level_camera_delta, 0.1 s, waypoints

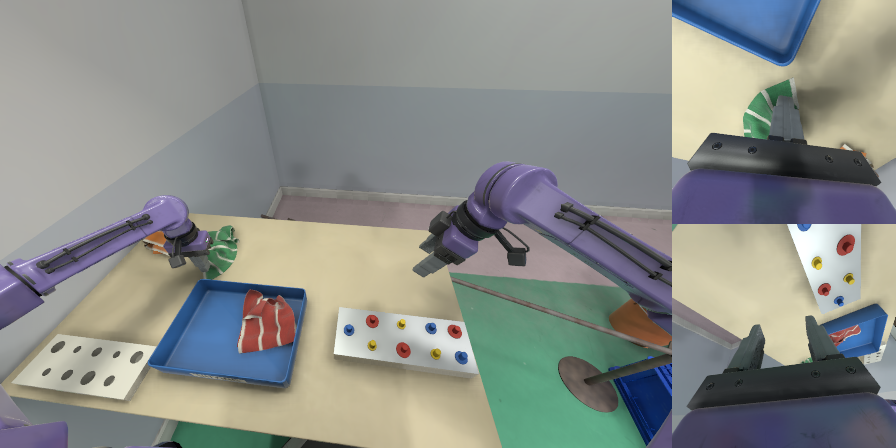R 191 387 295, -31 94 15, -44 0 -90, 58. L -388 549 389, 0 100 -1, -99 0 -13, 0. Base. Head 3 44. Camera 1397, 0 70 72, 100 0 0

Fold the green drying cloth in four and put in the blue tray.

R500500500499501500500 L501501500500496500510 B500500500 E503501
